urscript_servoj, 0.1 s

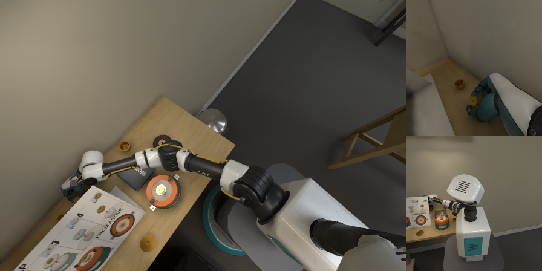R joints 26 58 59 76 -45 26, 534 -652 908, 49 46 -74, 69 -73 0, 11, tips 15 28 124, 16 64 125, 7 45 63, -10 42 56, -22 42 51. Torso joints 326. Base. Camera 178 -260 1792, -26 -23 -94, -71 70 2
servoj([0.4518, 1.0115, 1.0250, 1.3195, -0.7911, 0.4528])
rq_move(226)
set_thumb([0.015, 0.028, 0.124])
set_index([0.016, 0.064, 0.125])
set_middle([0.007, 0.045, 0.063])
set_ring([-0.010, 0.042, 0.056])
set_little([-0.022, 0.042, 0.051])
set_torso([0.326])
set_base([0.000, 0.000, 0.0000])

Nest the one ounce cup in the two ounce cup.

servoj([0.4588, 1.0038, 1.0106, 1.3173, -0.7882, 0.4393])
rq_move(255)
set_thumb([0.016, 0.039, 0.122])
set_index([0.017, 0.053, 0.122])
set_ring([-0.011, 0.042, 0.056])
set_little([-0.021, 0.041, 0.051])
set_base([0.000, 0.000, 0.0001])
